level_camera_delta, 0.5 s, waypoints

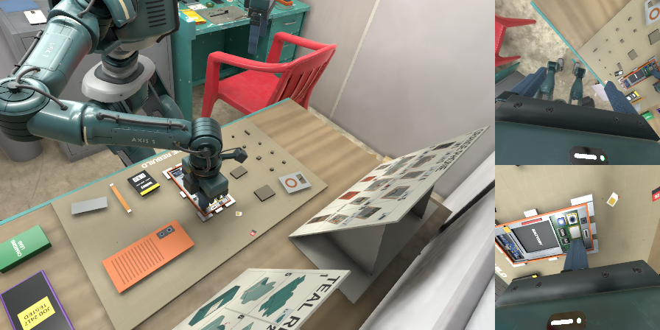R -34 586 423, 0 100 0, 66 0 -75, 0. L 69 340 795, 0 100 0, -25 0 -97, 110. Base. Camera 614, 9 72 69, 99 -12 0

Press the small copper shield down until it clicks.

R500511500500500500503 L500500499500500500500 B500500500
